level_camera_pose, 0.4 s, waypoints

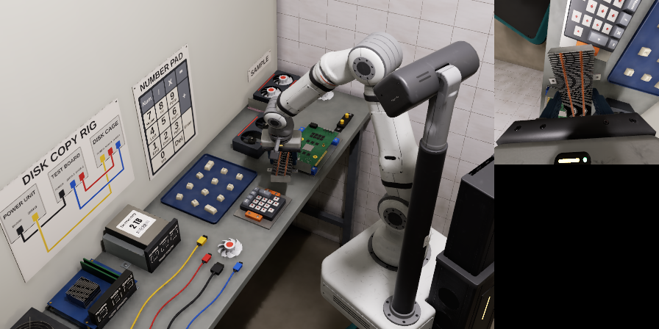R 55 1236 1439, 6 97 24, -99 3 15, 55. Base. Camera 1328, -3 66 75, 100 4 0
R514809610506597524401503515055 B500500500

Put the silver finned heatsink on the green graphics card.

R533811640516595527412502547044
